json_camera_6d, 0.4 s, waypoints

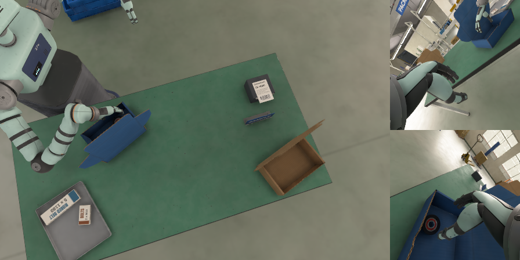R -393 -70 1184, -1 25 97, 93 -36 10, 72, tips 13 -3 105, 18 81 106, 3 81 105. L -300 -530 1183, 8 39 92, -48 -79 38, 36, tips 12 -14 105, 18 -64 105, 4 -63 105. Base. Camera 1259, 0 -25 -97
{"right": {"position": [-0.393, -0.070, 1.184], "rotation": [-0.374, -0.900, 0.226, 0.928, -0.360, 0.098], "gripper": 0.072, "thumb": [0.013, -0.003, 0.105], "index": [0.018, 0.081, 0.106], "middle": [0.003, 0.081, 0.105]}, "left": {"position": [-0.300, -0.530, 1.183], "rotation": [-0.874, 0.469, -0.123, -0.478, -0.792, 0.380], "gripper": 0.036, "thumb": [0.012, -0.014, 0.105], "index": [0.018, -0.064, 0.105], "middle": [0.004, -0.063, 0.105]}, "base": [0.000, 0.000, 0.000]}

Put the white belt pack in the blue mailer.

{"right": {"position": [-0.393, -0.070, 1.184], "rotation": [-0.374, -0.900, 0.226, 0.927, -0.361, 0.098], "gripper": 0.072, "thumb": [0.013, -0.004, 0.105], "index": [0.018, 0.081, 0.106], "middle": [0.003, 0.082, 0.105]}, "left": {"position": [-0.300, -0.529, 1.182], "rotation": [-0.878, 0.464, -0.118, -0.472, -0.795, 0.382], "gripper": 0.036, "thumb": [0.013, -0.015, 0.105], "index": [0.018, -0.064, 0.105], "middle": [0.004, -0.064, 0.105]}, "base": [0.003, 0.009, -0.057]}
